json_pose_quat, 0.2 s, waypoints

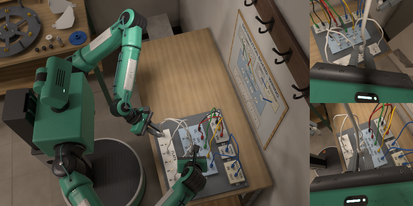R 578 -239 276, 7 72 -69, 100 -8 2, 13. L 453 -130 278, 66 -29 -70, -43 -90 -3, 13. Base. Camera 499 -709 1542, -3 50 -87, 99 -8 -9
{"right": {"position": [0.578, -0.239, 0.276], "rotation": [0.258, -0.673, -0.627, -0.295], "gripper": 0.013}, "left": {"position": [0.453, -0.130, 0.278], "rotation": [0.074, 0.897, -0.208, 0.383], "gripper": 0.013}, "base": [0.000, 0.000, 0.000]}

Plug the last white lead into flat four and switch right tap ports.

{"right": {"position": [0.598, -0.221, 0.268], "rotation": [0.272, -0.679, -0.610, -0.305], "gripper": 0.000}, "left": {"position": [0.471, -0.158, 0.269], "rotation": [0.077, 0.894, -0.179, 0.403], "gripper": 0.000}}
